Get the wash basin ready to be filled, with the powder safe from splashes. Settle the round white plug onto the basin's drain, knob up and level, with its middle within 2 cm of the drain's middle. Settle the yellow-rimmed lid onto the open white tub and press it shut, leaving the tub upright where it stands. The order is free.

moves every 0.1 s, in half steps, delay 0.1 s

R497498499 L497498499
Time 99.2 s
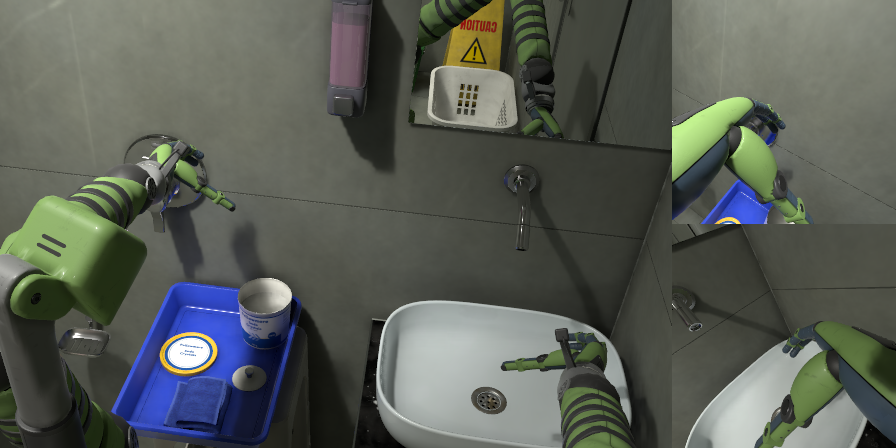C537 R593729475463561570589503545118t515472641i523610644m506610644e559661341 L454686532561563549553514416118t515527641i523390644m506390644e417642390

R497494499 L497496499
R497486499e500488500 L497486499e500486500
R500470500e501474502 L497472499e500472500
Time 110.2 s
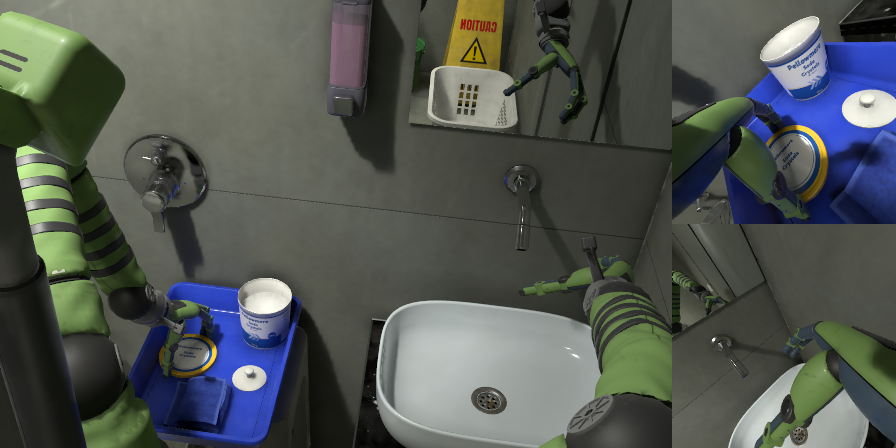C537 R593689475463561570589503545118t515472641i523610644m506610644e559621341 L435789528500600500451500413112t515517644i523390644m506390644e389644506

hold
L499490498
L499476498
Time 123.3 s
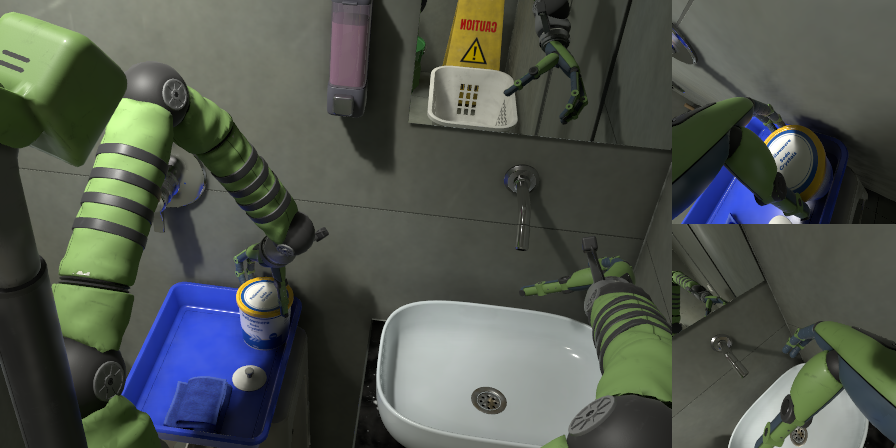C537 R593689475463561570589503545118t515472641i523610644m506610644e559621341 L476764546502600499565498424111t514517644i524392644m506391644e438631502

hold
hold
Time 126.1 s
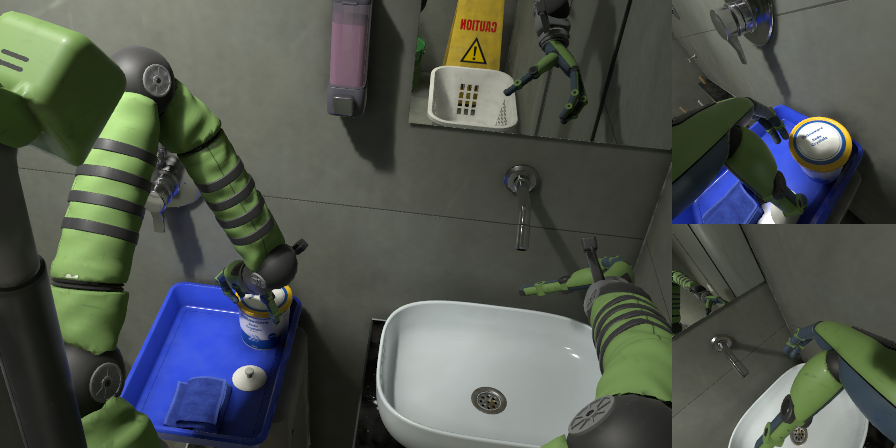C537 R593689475463561570589503545118t515472641i523610644m506610644e559621341 L470757524516594531583504444077t515511646i523420644m506419644e438623494

L487550433531470480500i500511500m500512500
L489560445531472480500t500491500i500505500m500506500
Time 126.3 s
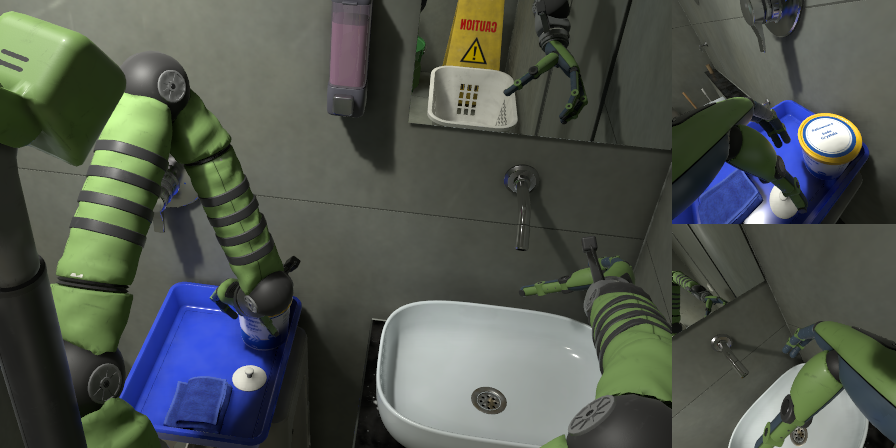C537 R593689475463561570589503545118t515472641i523610644m506610644e559621341 L470760520518590539587504450065t515505644i523426644m506425644e444628497

L491568452531474480500t500492501i500503500m500504500
L493570462529474481500t500489502e591612546
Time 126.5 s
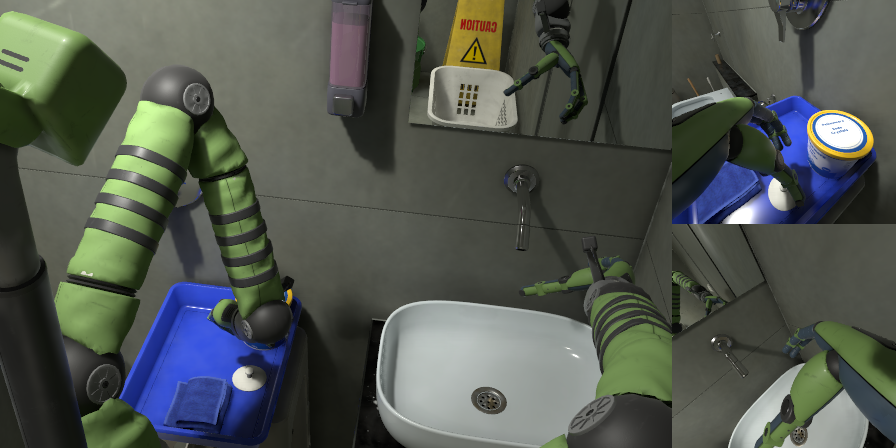C537 R593689475463561570589503545118t515472641i523610644m506610644e559621341 L469766517520585548590503457058t515501645i523428644m506428644e452636501

L495566468526478482500t500488502e579610538
L496552478519482487500t500498500i500503499m500502499
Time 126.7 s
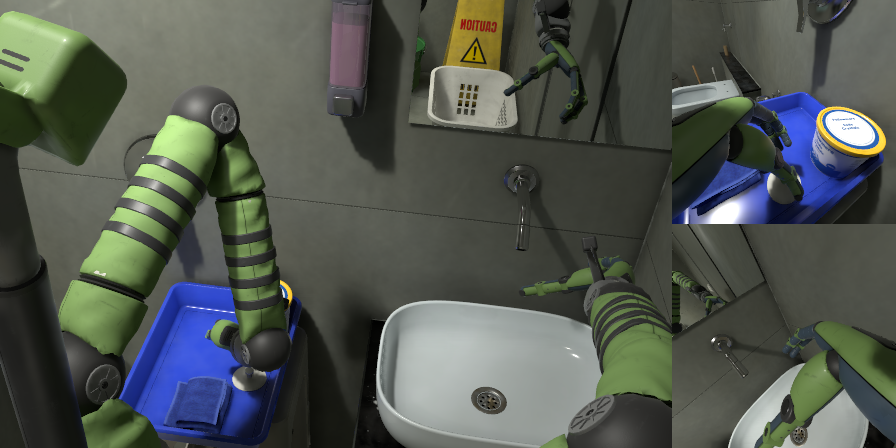C537 R593689475463561570589503545118t515472641i523610644m506610644e559621341 L469772514520580557593502464049t515493646i523429644m506429644e460646505

L497536484512488492500t500500499i500501500m500500499
L497518492507494495500t500501500
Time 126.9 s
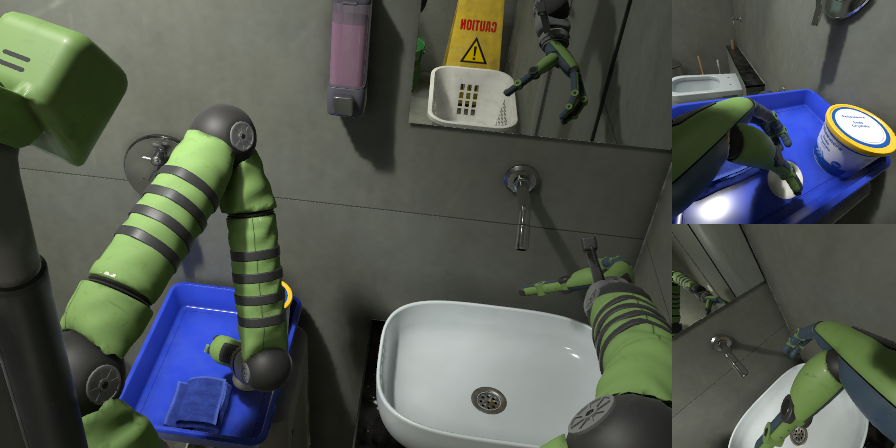C537 R593689475463561570589503545118t515472641i523610644m506610644e559621341 L468776513520576561595500469048t515493646i523430643m506430643e464652506

Lt500495501i499502500m500501500
Lt500498500i500499500m500500501
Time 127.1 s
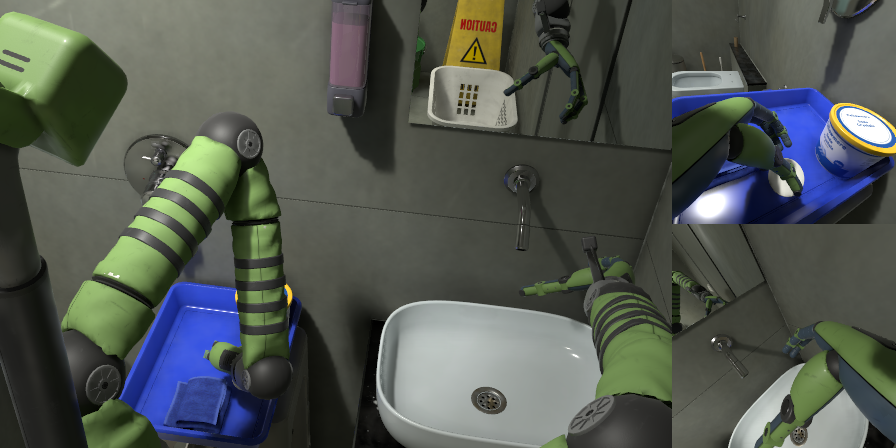C537 R593689475463561570589503545118t515472641i523610644m506610644e559621341 L468776513520576562595500469047t515492646i523430644m506429643e465653507

Lt500498500i500501500
Li500498500
Lt500499500i500499500
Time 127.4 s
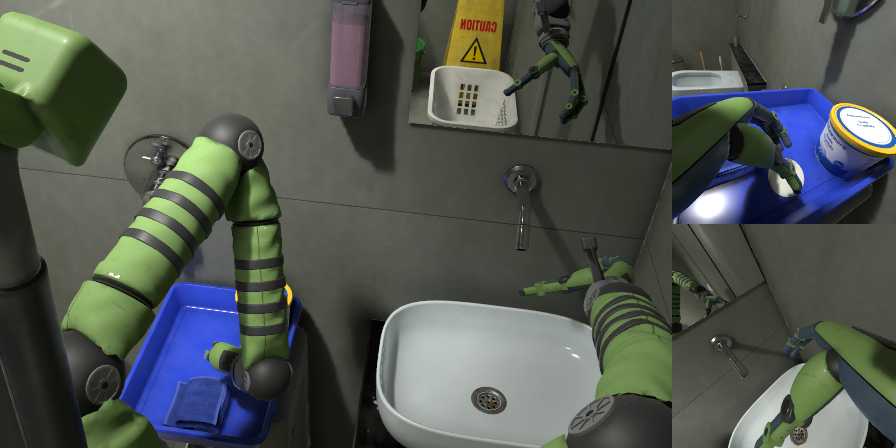C537 R593689475463561570589503545118t515472641i523610644m506610644e559621341 L468776513520576562595500469045t515489646i523429644m506429644e465653507

hold
hold
L497500499
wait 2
L501510502t500495500i500505500m500506499
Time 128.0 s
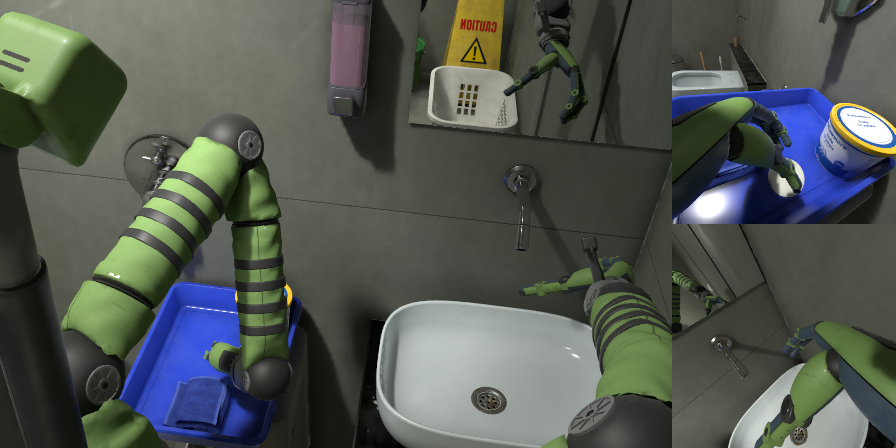C537 R593689475463561570589503545118t515472641i523610644m506610644e559621341 L468777513520576562595500469045t515489646i523429644m506430644e465654507

L501522504
L502536506t500495500i500505500m500505500
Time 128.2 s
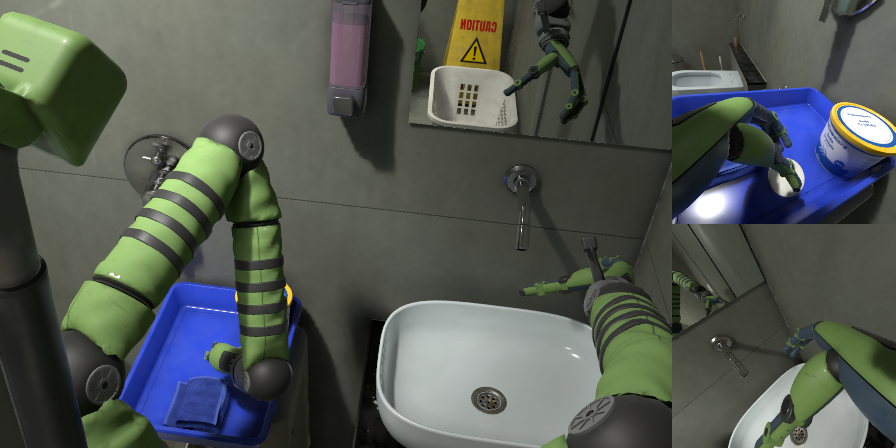C537 R593689475463561570589503545118t515472641i523610644m506610644e559621341 L468778513520576562595500469037t515485646i523433644m506434643e466655507

L503540508t500495500i500505500m500504500
L502538506t500495500m500504500
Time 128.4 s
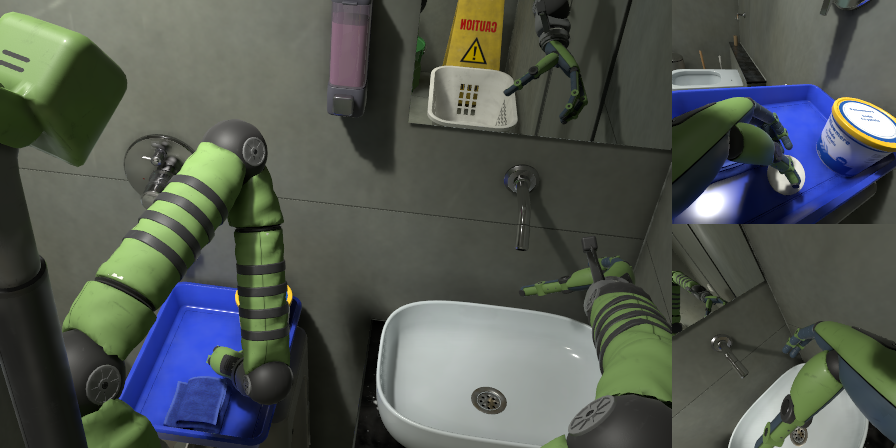C537 R593689475463561570589503545118t515472641i523610644m506610644e559621341 L469783514520576562595500469029t515481647i523437644m506437643e467659508

L499528504t500495500i500505500m500505500
L499516503t500495500i500505500m500504500
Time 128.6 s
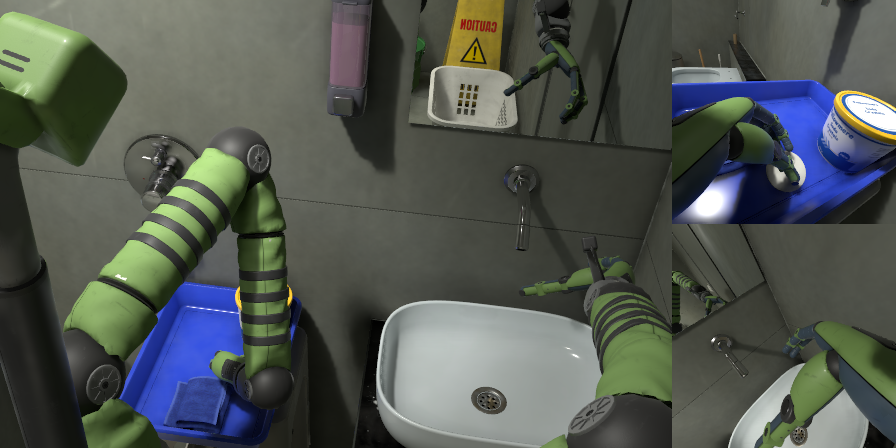C537 R593689475463561570589503545118t515472641i523610644m506610644e559621341 L469785514520576562595500469025t515479647i523438644m506439643e468662509

Lt500495500i500505500m500505500
Lt500495500i500505500m500505500
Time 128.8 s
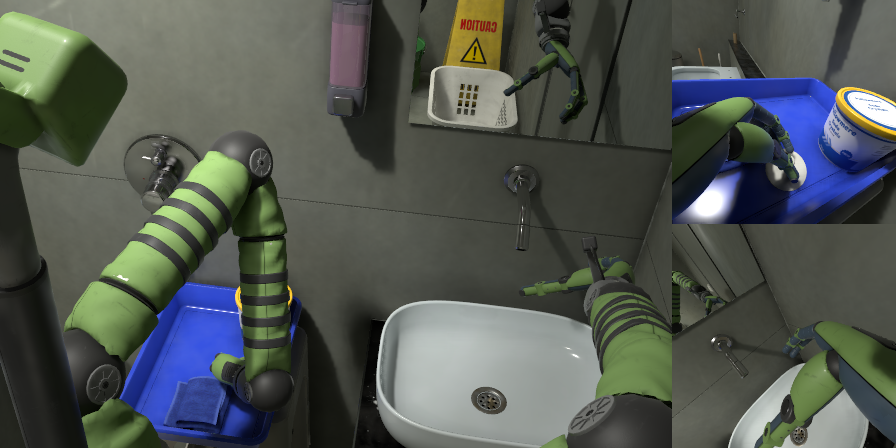C537 R593689475463561570589503545118t515472641i523610644m506610644e559621341 L469786515520576562595500469019t515476647i523442644m506442643e468663509

L499500498t500495500i500505500m500505500
Lt500496499i500505500m500505500
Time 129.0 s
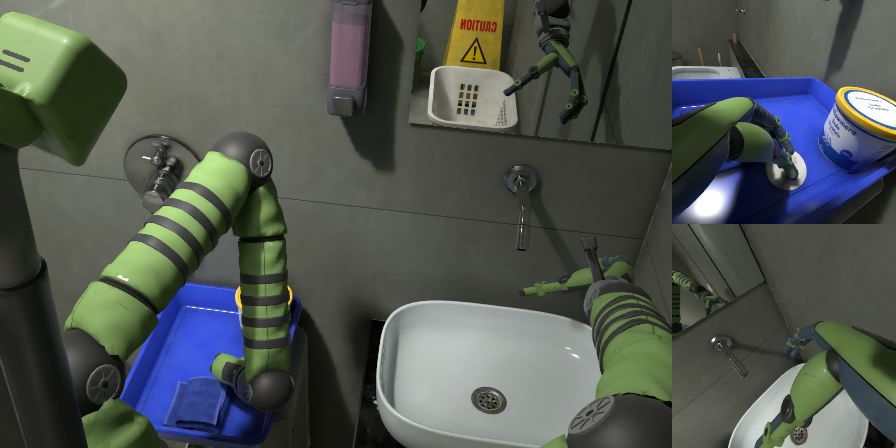C537 R593689475463561570589503545118t515472641i523610644m506610644e559621341 L469786515520576562595500469014t515474647i523444644m506445644e468663509

Lt500501500i500500499m500505500
Li500499499m500505500
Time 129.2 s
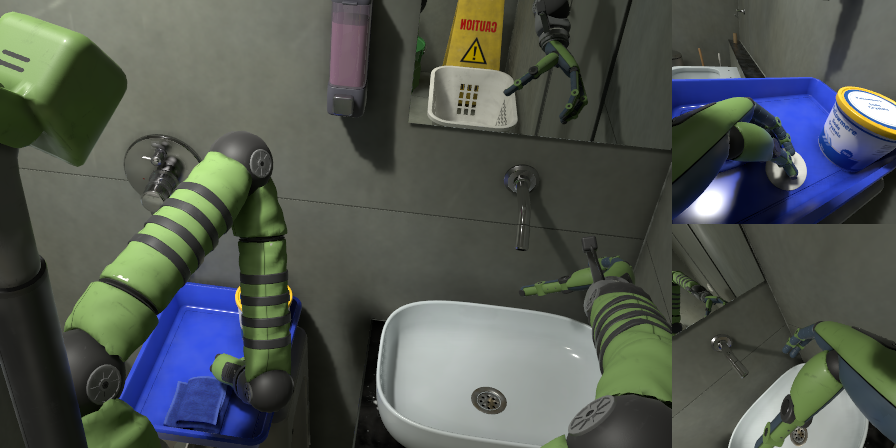C537 R593689475463561570589503545118t515472641i523610644m506610644e559621341 L469786515520576562595500469013t515474646i523445644m506448644e468663509

Lt500495500i499504499m500501499
Lt500488500i499507499
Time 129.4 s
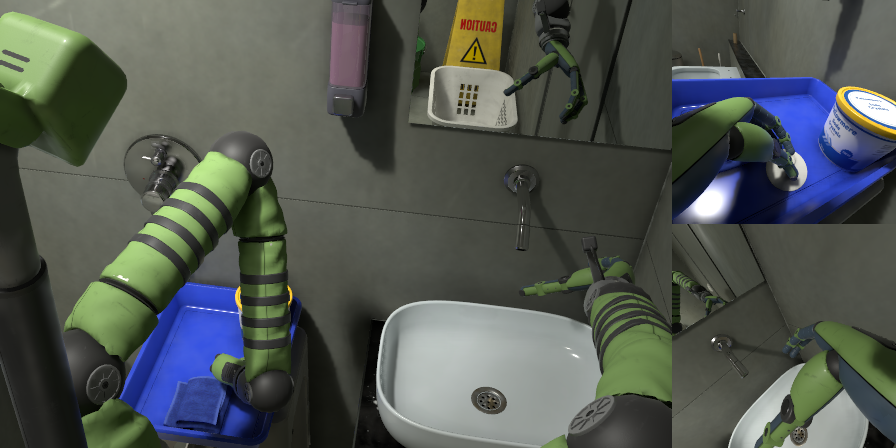C537 R593689475463561570589503545118t515472641i523610644m506610644e559621341 L469786515520576562595500469011t515473646i523446644m506448644e468663509

L500496500t500486500i499508498m500500499
L500486500500502500500t501490500i499506498
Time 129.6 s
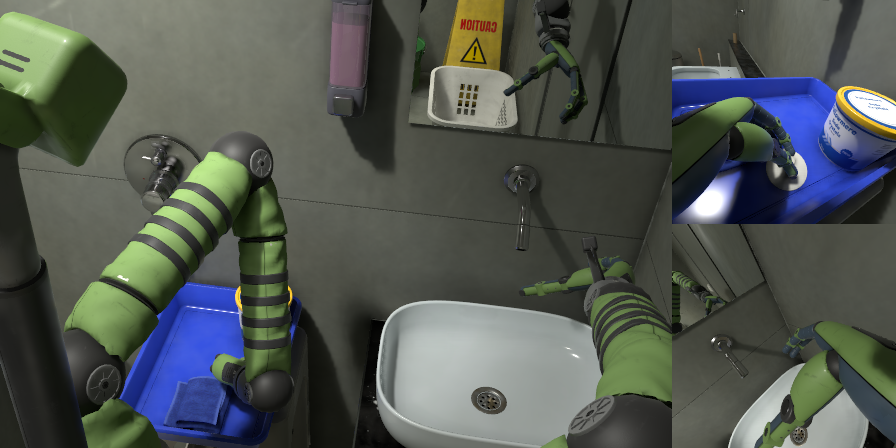C537 R593689475463561570589503545118t515472641i523610644m506610644e559621341 L469786515520576562595500469009t515471647i524446644m506448644e468663509

L502472499500506500500t501492500m500502499
L508450497500512500500e483452489
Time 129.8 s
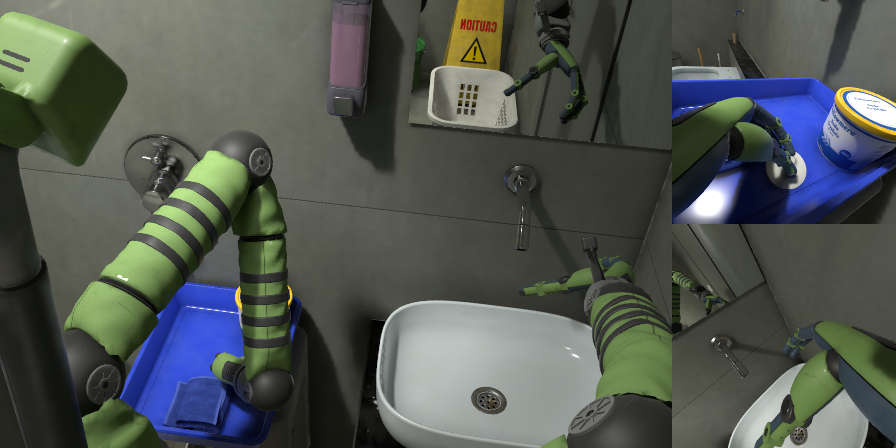C537 R593689475463561570589503545118t515472641i523610644m506610644e559621341 L469784515521576562595500468009t514470647i524446644m506447644e468661509

L518428496500518500500e476430479
L540414492500524500500e476414468
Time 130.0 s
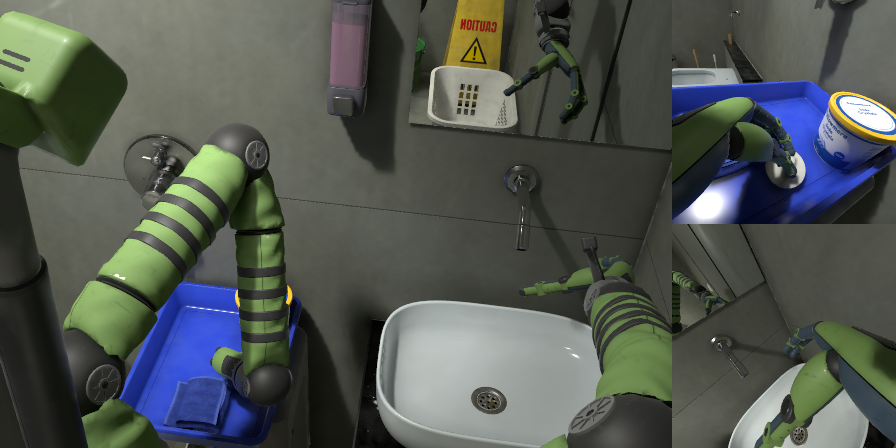C537 R593689475463561570589503545118t515472641i523610644m506610644e559621341 L470779514524576561593500463009t514471647i523446644m506447644e466655507

L560408489502530499500e481408458
L580406486502532499500t502492499i498507497m500503498e483410451
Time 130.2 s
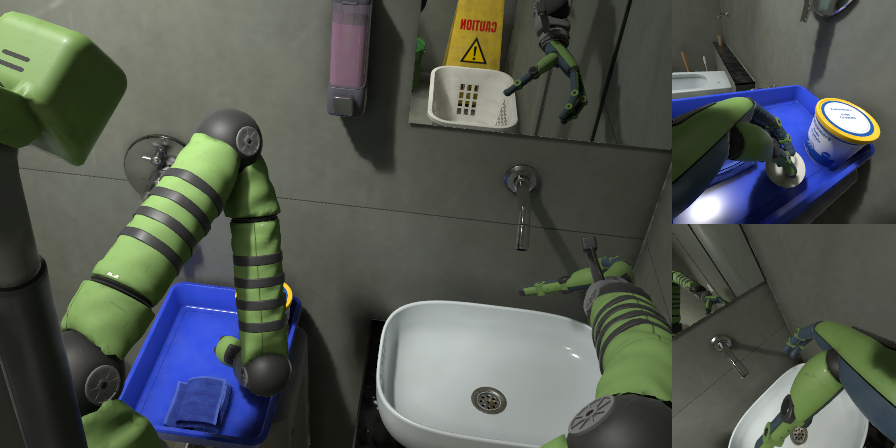C537 R593689475463561570589503545118t515472641i523610644m506610644e559621341 L475771514529576558590500456009t514471647i523446644m506447644e464647504

L590408485500532500500
L596410485500532500500t502491500
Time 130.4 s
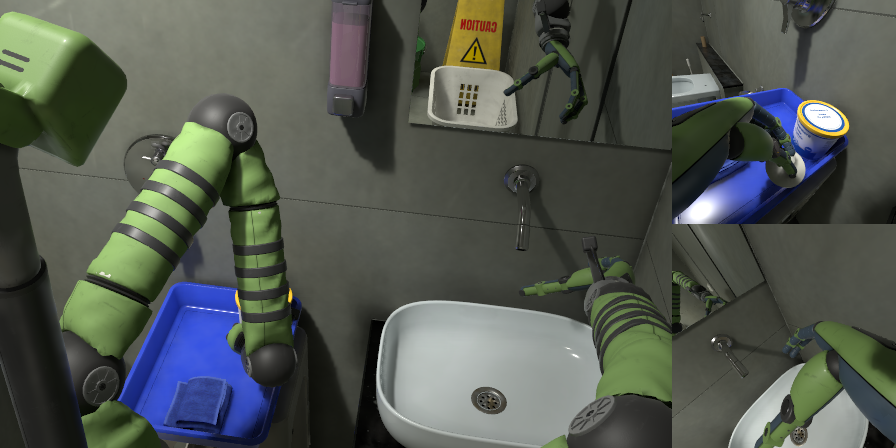C537 R593689475463561570589503545118t515472641i523610644m506610644e559621341 L484763512535576555585500447009t515471646i523446644m506448643e462639499

L596412485500532500500t502491500
L596412485502534499500i499508497
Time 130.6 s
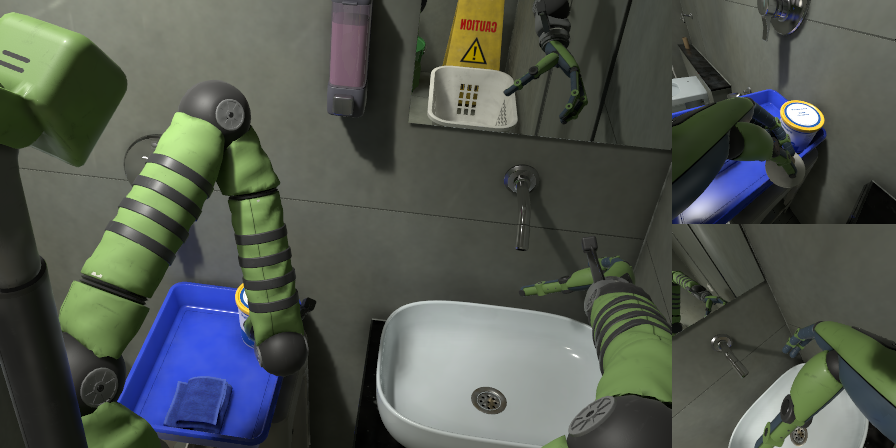C537 R593689475463561570589503545118t515472641i523610644m506610644e559621341 L492755511540576552579500439009t515471646i523446644m506448643e460632494

L596414485502534499500
L600418483500534500500t502490500
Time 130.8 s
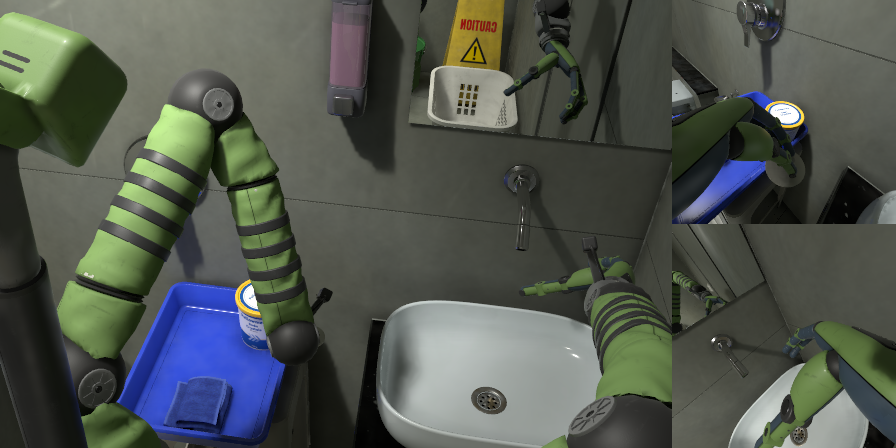C537 R593689475463561570589503545118t515472641i523610644m506610644e559621341 L504746509546576546571500429008t515471646i523446644m506448643e457626490

L604426482500534500500
L612436481500534500500
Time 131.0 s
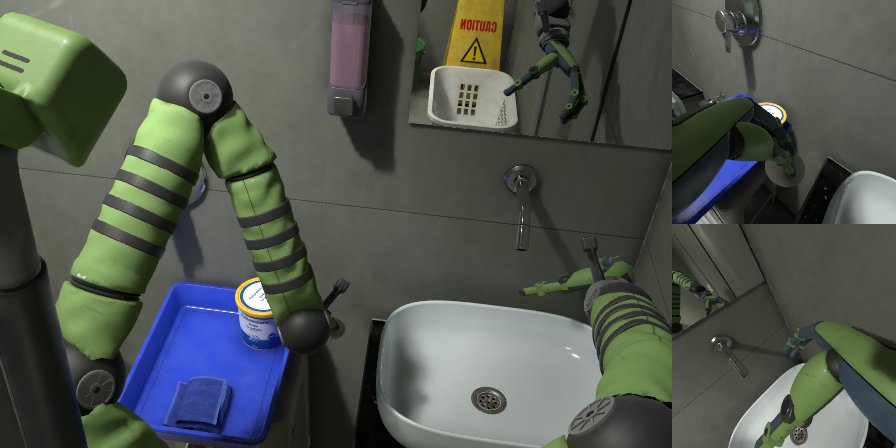C537 R593689475463561570589503545118t515472641i523610644m506610644e559621341 L513740507550576541563500423008t515470647i523446644m506448643e455622486

L617448482500534500500t502489500i498508497
L619464483499534498500e515502495
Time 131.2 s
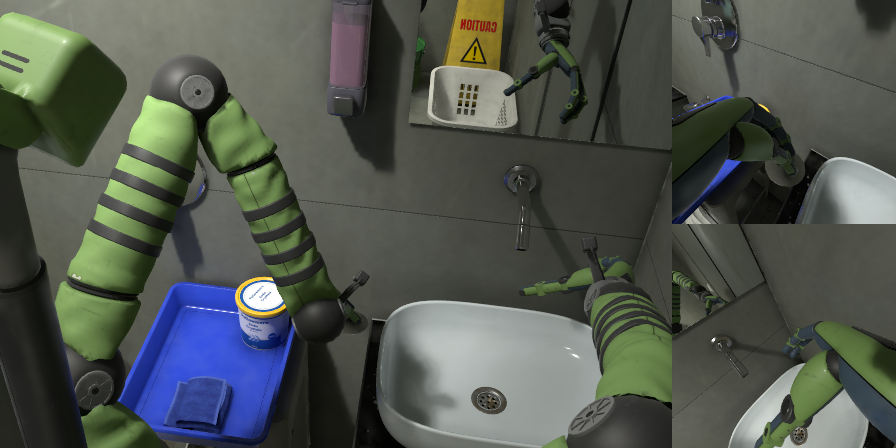C537 R593689475463561570589503545118t515472641i523610644m506610644e559621341 L521736506553576537557500418008t515470647i523446644m506448643e455620484

L619478481501534497500i498509496e527514503
L620498480501534497500
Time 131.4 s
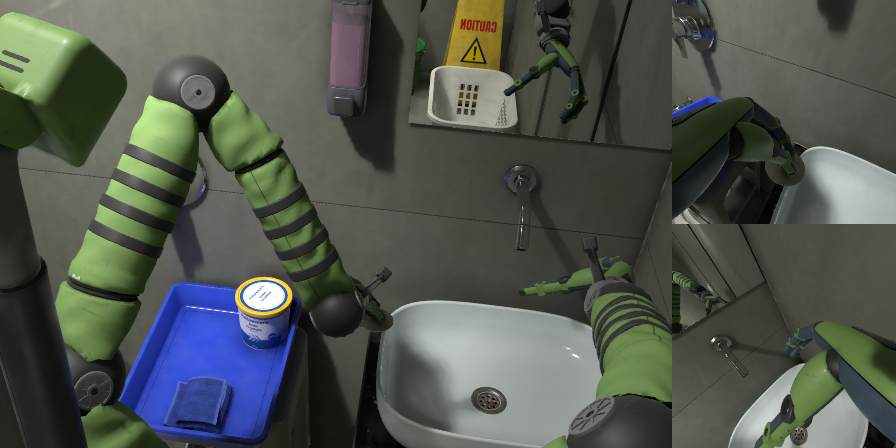C537 R594689475463561570589503545118t515472641i523610644m506610644e559621341 L532734504557576532549500413008t515470647i523446644m506448643e457621484

L623516482500534500500
L621536482500534500500
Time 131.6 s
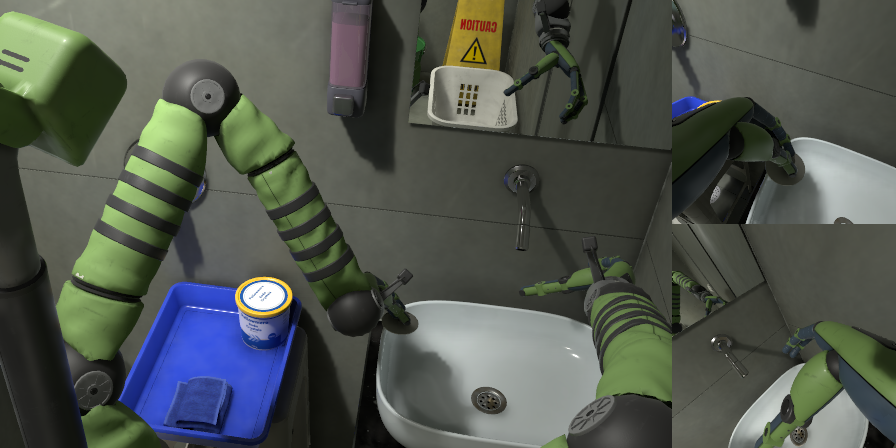C537 R593689475463561570589503545118t515472641i523610644m506610644e559621341 L543735502560576526539500408008t515470647i523447644m506448643e461624485

L615552484499534498500
L607568485499536498500
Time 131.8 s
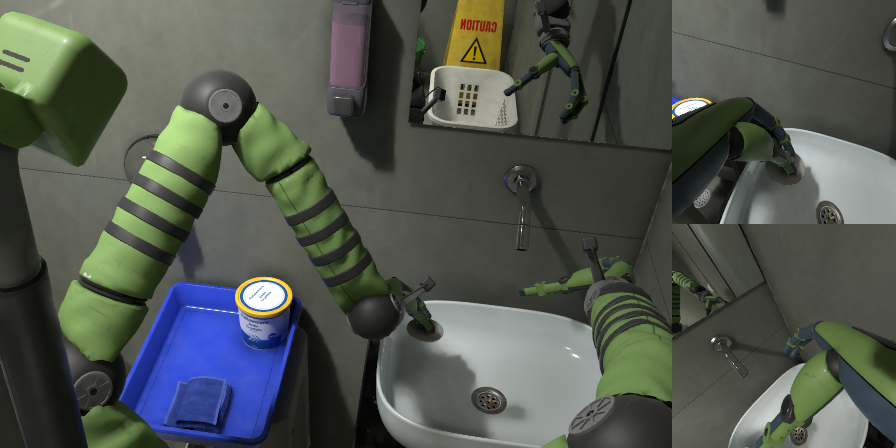C537 R594689475463561570589503545118t515472641i523610644m506610644e559621341 L554739500562576519530500405008t515470647i523447644m506448643e467628486

L601580485499534498500
L595588487499534498500
